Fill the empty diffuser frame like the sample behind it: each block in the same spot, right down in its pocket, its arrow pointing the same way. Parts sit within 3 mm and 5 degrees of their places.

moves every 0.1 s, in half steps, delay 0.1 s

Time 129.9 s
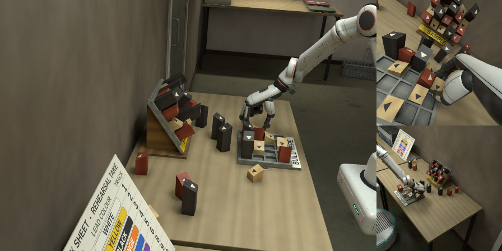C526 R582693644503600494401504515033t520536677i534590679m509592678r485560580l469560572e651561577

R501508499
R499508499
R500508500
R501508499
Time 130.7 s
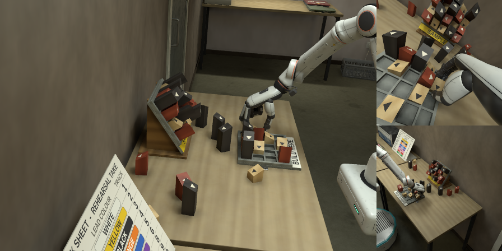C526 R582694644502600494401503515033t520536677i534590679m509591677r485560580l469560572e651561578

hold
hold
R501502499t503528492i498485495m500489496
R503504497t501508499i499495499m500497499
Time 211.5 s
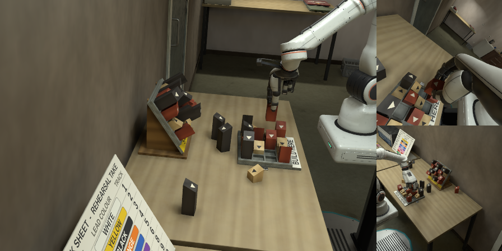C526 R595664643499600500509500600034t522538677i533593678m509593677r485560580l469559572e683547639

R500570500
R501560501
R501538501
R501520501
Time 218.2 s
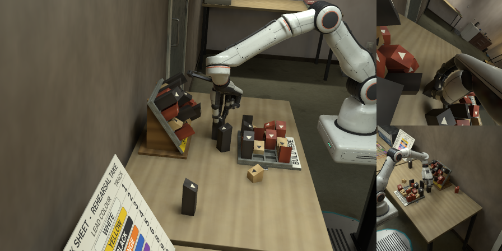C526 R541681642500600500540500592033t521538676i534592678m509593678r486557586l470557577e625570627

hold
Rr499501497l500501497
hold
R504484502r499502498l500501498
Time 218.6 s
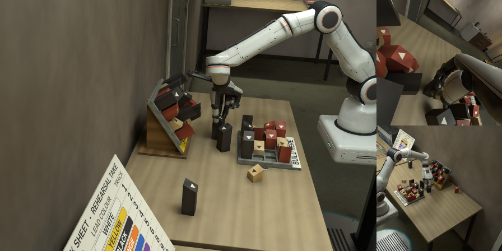C526 R541680642500600500540500592033t521538676i534592678m509593678r486558582l469559574e625570627

R504464502
R508436500500498500500
R517410498500498500500r500502498
R533396494500496500500
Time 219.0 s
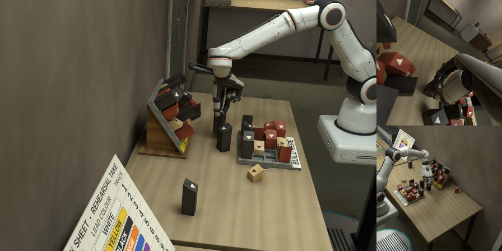C526 R542671641499600500539500592033t521538676i534592678m509593678r486560580l469559573e628568628

R548398491500494500500
R566412488500492500500
R581426485501490499500
R593442482501488499500
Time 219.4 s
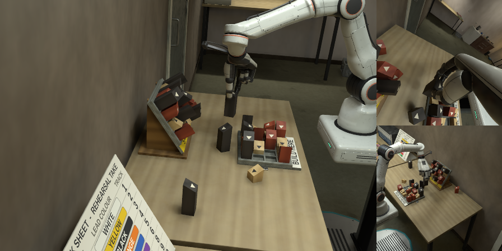C526 R554650639498600500534501594033t521538676i534592678m509593678r486561579l469559572e643557630

R601458480500486497500
R608472479500486497500
R611488479500486497500
R613502480500484497500
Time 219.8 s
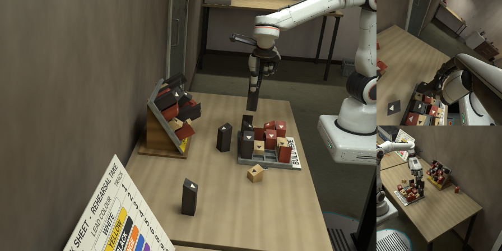C526 R575642635498600500524501597033t521538676i534592678m509593678r486561579l469559572e666549633

R610516480500484497500
R603532478499486496500
R590548482499490496500
R566554488502492496500
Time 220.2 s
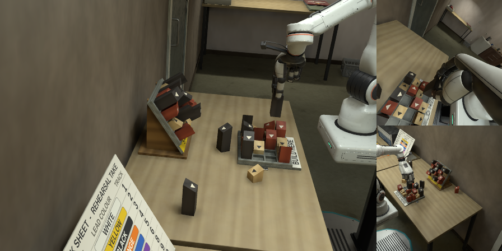C526 R595645631497600499514501599033t521538676i534592678m509593678r486561579l469559572e686547640

R536546494
R513528499
R504512502497500497500
hold
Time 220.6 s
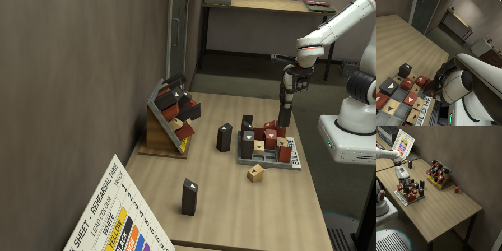C526 R605655629499600500510500599033t521538676i534592678m509593678r486561579l469559572e690548642

hold
hold
Rt505537488i497479493
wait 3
R500500500
R499500501
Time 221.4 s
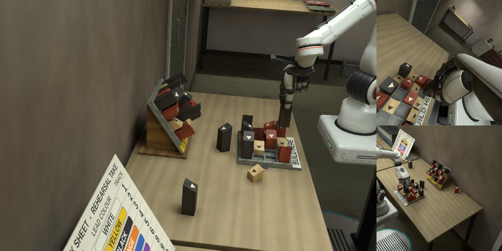C526 R605655629499600500510501600033t521538677i534592678m509593678r486561579l469559572e690548642

R499500501
hold
hold
R501504501
R501528501503502503500
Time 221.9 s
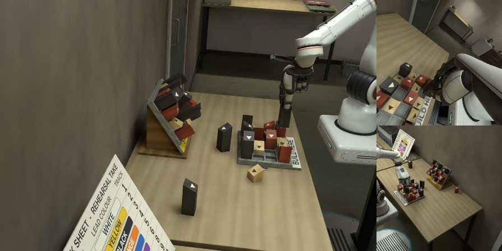C526 R605655629499600500510501600033t521538677i534592678m509593678r486561579l469559572e689548642

R504556502503504506500
R503572500501504504500
R501568501
R501550501500500500500
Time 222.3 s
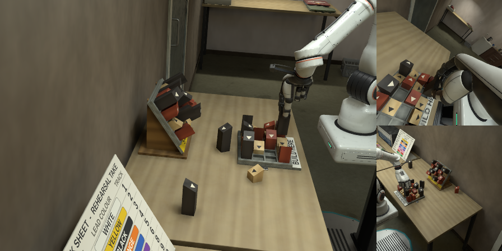C526 R605666629497600501512499599033t521538677i534592678m509593678r486561579l469559572e684547639

R501528501
R501514501
R501506501500500500500
R501504501
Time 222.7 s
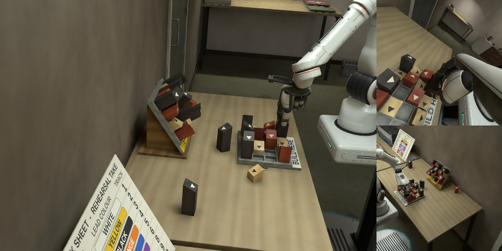C526 R605673629497600501512499599033t521538677i534592678m509593678r486561579l469559572e679547637

R500504500
R499506501
R500506503
R501504501
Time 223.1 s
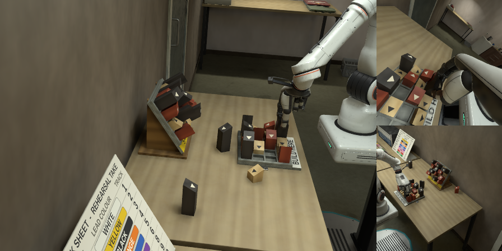C526 R605675629497600502512499599033t521538677i534592678m509593678r486561579l469559572e678547636

R501504501
R501506501
R501506501
R500506500
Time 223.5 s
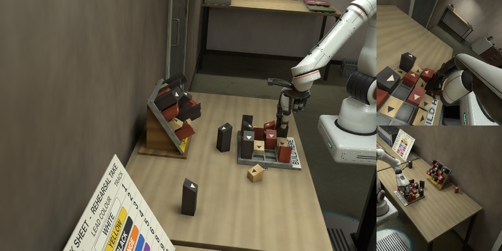C526 R605676629497600502512499599033t521538677i534592678m509593678r486561579l469559572e678548636

R499508501
R500508503
R501508501
hold
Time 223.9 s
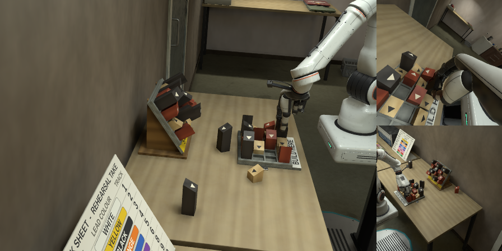C526 R605678629497600502512499599033t521538676i534592678m509593678r486561579l469559572e676548635

hold
R500502500t504528492i498484495m499487495
R500504500t501510498i499495499m500495499
Rt500499500i500501500m500501500
R501502501t500499500i500501500m500501500
Rt500498500i500502500m500502500
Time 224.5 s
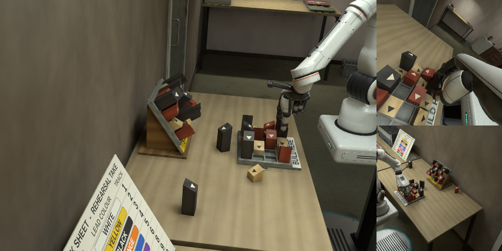C526 R605678629497600502512499599036t521537677i534593679m509594678r486561579l469559572e676548635

R501494501t500498500i500502500m500502500
R501476501t500495500i500507500m500505500r500499502l500499502
R499454501t501491500i500511500m500510500
R490430507500494500500t501489500i500513500m500513500r500497508l501497507
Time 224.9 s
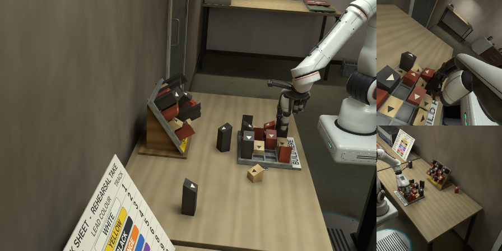C526 R605676629497600502512499599042t521533677i534597679m509597678r486561580l469559573e678548636

R478418512501488499500m500509500r500498506l501499504
R461430523500478497500t500496500r500496506l501498508
R444454530500468494500t500499500r500498505
R435472536502464496500l501499505
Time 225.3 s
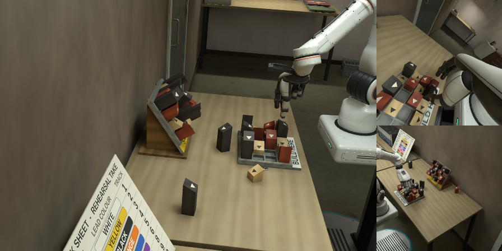C526 R600661632498600501503499600065t521523677i534610679m509610678r486557587l469556579e686547640

R435482536503464497500r500500503
R436488534503462497500r500501502
R436492534501462499500r500501502l500500501
R436496534501462499500r500501502
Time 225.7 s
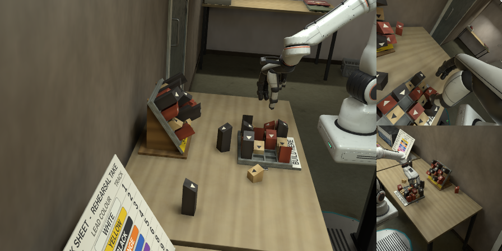C526 R586657639502600501475499597066t521523677i534610679m509610678r486556592l470555584e686547640

R435498536501462499500
R436500534504464499500
R436500534503464500500
R436502534503464500500
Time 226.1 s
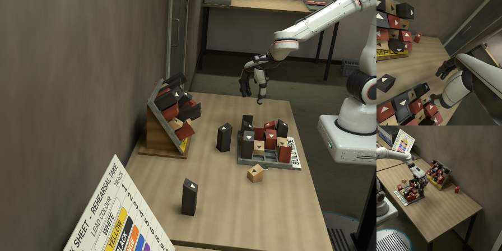C526 R574656645505600502452500588066t521523677i534610679m509610678r486557594l469555585e682547639

R436504534504462502500
R436506534504462502500
R438506536504462502500
R438506536504464502500
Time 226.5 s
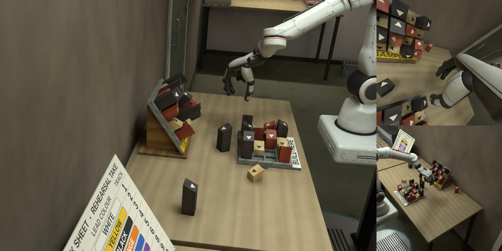C526 R558657653506600506427500569066t521523677i534610679m509610678r486557594l469555585e675548638

R436506534504464502500
R438508533504464502500
R439510534504462502500
R438510536504462502500
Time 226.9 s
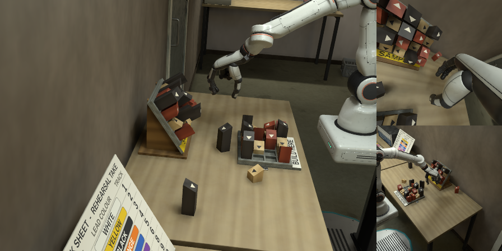C526 R545659660506599511412500547066t521523677i534610679m509610678r486557594l469555585e666549639

R438510536504464502500
R439510534503464503500
R441510533503464503500
R444510533503466503500
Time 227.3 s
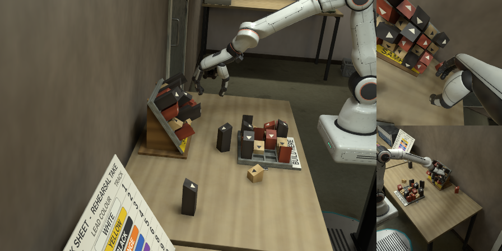C526 R531662667504599515402501520066t521523677i534610679m509610678r486557594l469555585e655552643

R445512532503468503500
R446512533504468504500
R448512532504468504500
R445514532503466503500
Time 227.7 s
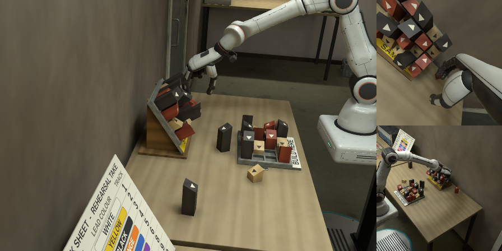C526 R518665674500598518400501495066t521523677i534610679m509610678r486557594l469555585e644557648

R441516533503464503500
R439518534503464506500
R441518536503464506500
R441518536501464504500
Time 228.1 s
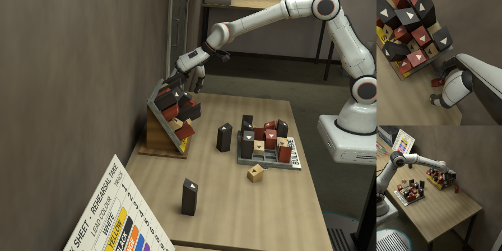C526 R505668681494598520405501469066t521523677i534610679m509610678r486557594l469555585e632565655

R439520537503464503500
R439522534503464506500
R444524533503466506500
R452524528501472504500
